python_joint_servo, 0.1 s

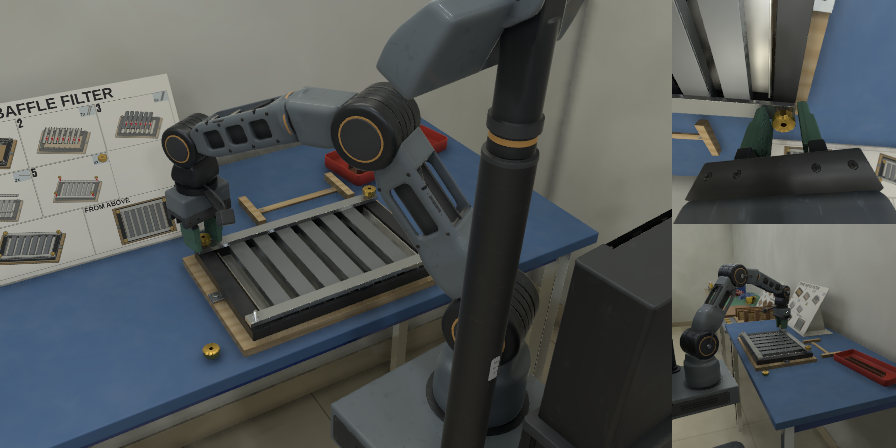R joints -25 31 83 0 67 -165, 524 222 50, -1 0 -100, -17 98 0, 33. Torso joints 394. Base. Camera -436 638 766, 67 -49 -56, -59 -81 1
arm.servo_j([-0.445, 0.545, 1.442, 0.002, 1.161, -2.872])
arm.gripper.move(0.033)
torso.move(0.394)
base.move(0.000, 0.000, 0.000)

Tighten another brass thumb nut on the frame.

arm.servo_j([-0.444, 0.544, 1.443, -0.001, 1.162, -2.883])
arm.gripper.move(0.000)
